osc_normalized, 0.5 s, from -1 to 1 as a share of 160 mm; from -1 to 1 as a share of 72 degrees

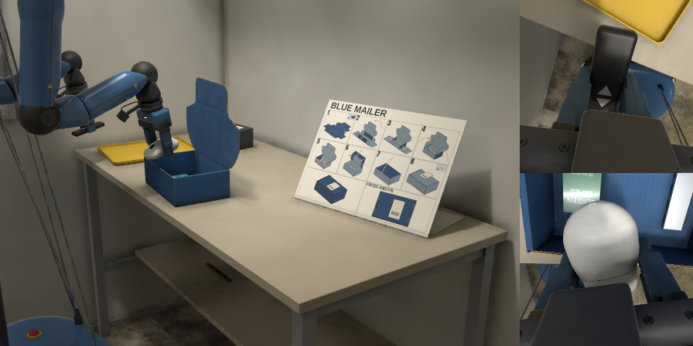R 372 -208 127, 19 0 -98, 0 -100 0, 61. L 372 203 128, 19 0 -98, 0 -100 0, 33. Base. Camera -621 -1609 574, 67 68 -29, 71 -71 0

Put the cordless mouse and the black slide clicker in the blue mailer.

[0.000, 0.000, 0.000, 0.000, 0.000, 0.000, 0.13, 0.000, 0.000, 0.000, 0.000, 0.000, 0.000, 0.79, -0.492, -0.237, -0.204]
